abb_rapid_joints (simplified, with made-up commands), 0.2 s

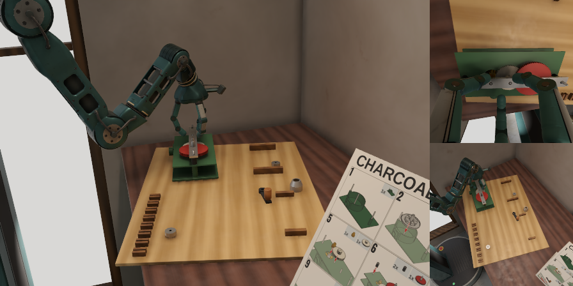R joints -16 19 116 19 -100 156, 469 145 108, 1 -3 -100, -66 -75 2, 47, tips 0 -31 153, 27 16 152, -28 16 153. Torso joints 707. Base. Camera 241 -1107 562, 21 91 -37, 97 -25 -5
MoveAbsJ [-16.1,19.2,115.7,19.1,-99.6,155.9], v10, fine, tool0;
g_MoveTo 46.8;
Set_thumb [0.0,-31.5,152.6];
Set_index [27.5,15.9,152.3];
Set_middle [-27.6,15.9,152.7];
Set_torso [706.7];
Set_base [0.0,0.0,0.0];

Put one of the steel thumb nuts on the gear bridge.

MoveAbsJ [-16.0,19.3,115.6,19.2,-99.6,155.9], v10, fine, tool0;
g_MoveTo 40.6;
Set_thumb [0.0,-27.5,152.6];
Set_index [24.5,14.4,152.3];
Set_middle [-24.1,13.4,152.7];
